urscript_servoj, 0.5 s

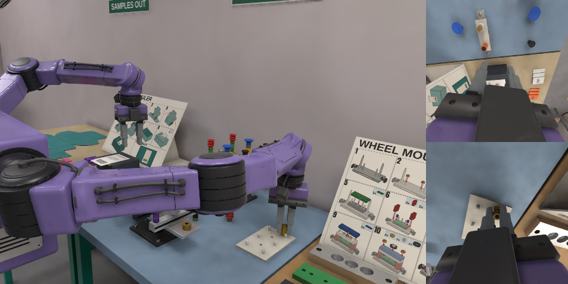R joints 98 45 75 61 -49 -102 14, 625 -370 31, 0 0 -100, 55 -84 0, 14. L joints 126 38 69 98 -28 -107 -17, 493 147 171, 0 -1 -100, -96 27 0, 38. Torso joints 675. Base. Camera -80 -779 477, 69 67 -27, 70 -71 4
servoj([1.7119, 0.7804, 1.3100, 1.0663, -0.8475, -1.7807, 0.2417]) # right
rq_move(217) # right
servoj([2.1909, 0.6673, 1.2008, 1.7099, -0.4959, -1.8725, -0.2980]) # left
rq_move(152) # left
set_torso([0.675])
set_base([0.000, 0.000, 0.0000])

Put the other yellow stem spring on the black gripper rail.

servoj([1.8431, 0.8229, 1.2770, 1.2371, -0.7677, -1.8712, 0.4037]) # right
rq_move(254) # right
servoj([2.1916, 0.6685, 1.2009, 1.7115, -0.4960, -1.8724, -0.2977]) # left
set_base([0.000, 0.000, -0.0003])
